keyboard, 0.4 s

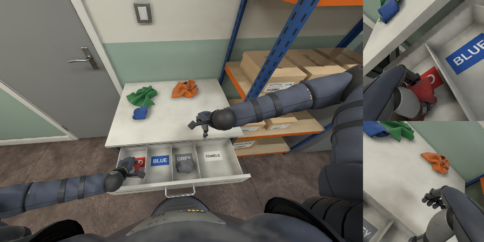R 102 503 346, 1 100 0, -23 0 97, 76, tips 15 1 124, 21 92 125, 4 92 126, -12 93 122, -28 95 107. L -263 706 209, -1 100 0, 12 0 -99, 16, tips 15 -30 125, 21 -61 126, 4 -61 125, -13 -54 122, -27 -56 110. Base. Head -5 52. Camera 1406, 0 79 62, 100 0 0

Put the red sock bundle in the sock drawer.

L> z40 thumb 0 27 1 index 0 -26 1 middle 0 -24 2 ring 0 -31 1 little -2 -26 1
